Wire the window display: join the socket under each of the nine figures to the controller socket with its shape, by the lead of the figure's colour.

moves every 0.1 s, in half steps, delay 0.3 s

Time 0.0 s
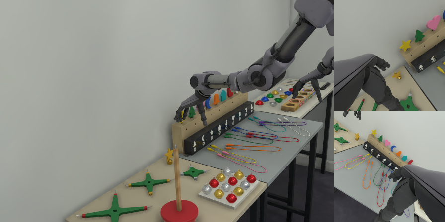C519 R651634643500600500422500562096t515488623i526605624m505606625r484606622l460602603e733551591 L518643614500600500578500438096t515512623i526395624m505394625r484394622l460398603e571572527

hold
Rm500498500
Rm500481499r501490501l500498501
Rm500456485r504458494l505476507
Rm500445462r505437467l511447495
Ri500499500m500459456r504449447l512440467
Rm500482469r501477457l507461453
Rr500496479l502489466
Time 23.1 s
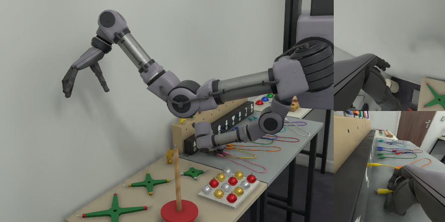C519 R541701654479590539590502543000t516536608i522558609m505543574r489540566l473538559e594635584 L430576523502599490598499518096t515512623i526395624m505394625r484394622l460398603e506579496

Rt500501499i500497497m500500498r500500498l500500499
Rt500504498i499495496m500500497r500500497l500500498
Rm500500497l500500498
Rt500505498i499494497m500500497r500500497l500500498
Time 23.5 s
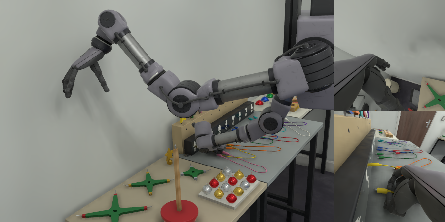C519 R541701654479590539590502543000t516536608i522556610m505543574r489540566l473537558e593635584 L430576523502599490598499518096t515512623i526395624m505394625r484394622l460398603e506579496

Rm500500497r500500497l500500498
Rt501505499m500500497l500500498
Rm500500497r500500497l500501498
R503506497t501506498i500494496m500500497l500501498
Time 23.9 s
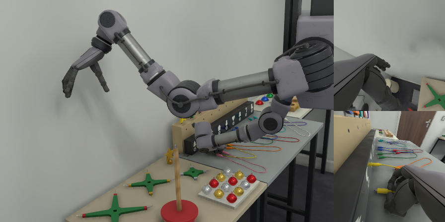C519 R540701654479590539590502543000t516536607i522556609m505543570r489540563l473538556e593635584 L430576523502599490598499518096t515512623i526395624m505394625r484394622l460398603e506579496

R503498497t501509497i499491495m500500497r500501497l500501498
R505486496m500500497r500501497
R506468493497500499500i499491495l500501499
R505452487494502496500t502505498i500493497m500501498r500501498l500501499
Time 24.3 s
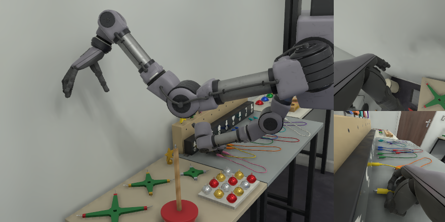C519 R540701654479589539590502543000t516538606i522554608m505543566r489540559l473539553e593635584 L430576523502599490598500518096t515512623i526395624m505394625r484394622l460398603e506579496

R504438479491502495500t502503499i500496498
R495430472490502496500t502504499i500495498m500501499r500502499l500501499
R474426470487502495500t502506498i499493496
R451424475487502495500t502508497i499492495
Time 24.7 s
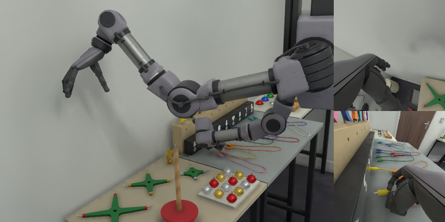C519 R542694652481591537590502543000t514539607i521553609m505544563r488542556l472540551e596636583 L430576523502599490598499518096t515512623i526395624m505394625r484394622l460398603e506579496

R437430483487502495500t502509496i499491494
R439444493489502494500
R446464505489502494500t502505498i499494497
R455482512490502496500t503504499i500495498
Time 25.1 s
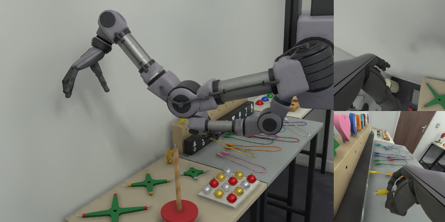C519 R535679646484594529591503542000t514539607i521553609m505545563r488543555l472540551e591635580 L430576523502599490598500518096t515512623i526395624m505394625r484394622l460398603e506579496

R468494518490502498500
R480500515492500497500t502505498
R489502511
R493502505
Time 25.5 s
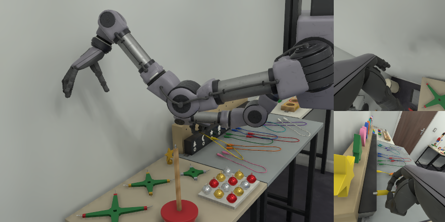C519 R525672647488597522592502540000t514538608i521553610m505545563r488543555l472540551e578628585 L430576523502599490598500518096t515512623i526395624m505394625r484394622l460398603e506579496

hold
hold
R493498505501504502500
R489498509502506504500
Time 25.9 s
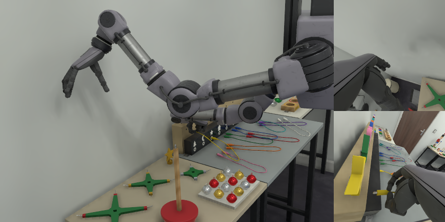C519 R523673649489598519592502540000t514538608i521553610m505545563r488543555l472540551e574624588 L430576523502599490598499518096t515512623i526395624m505394625r484394622l460398603e506579496

R488498512
R490500508500502500500
R490500506
R488498507
